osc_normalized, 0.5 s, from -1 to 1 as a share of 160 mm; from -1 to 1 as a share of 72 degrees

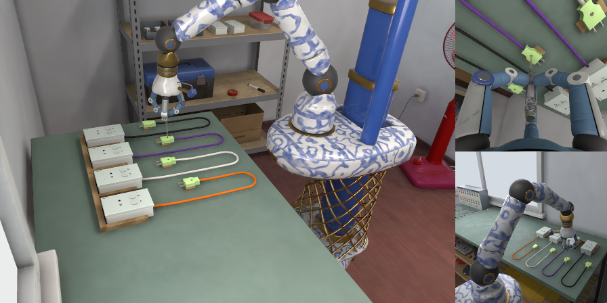R 540 -119 94, 4 -8 -100, 99 14 3, 7, tips 0 -11 131, 8 7 131, -11 7 131. Base. Camera 831 964 686, -36 -76 -54, -92 40 5

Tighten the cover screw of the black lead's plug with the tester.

[0.009, -0.010, 0.068, 0.000, -0.001, 0.279, 1.00, 0.000, 0.000, 0.000, 0.000, 0.000, 0.000, 0.000, 0.000, 0.000, 0.000, 0.000, 0.000]
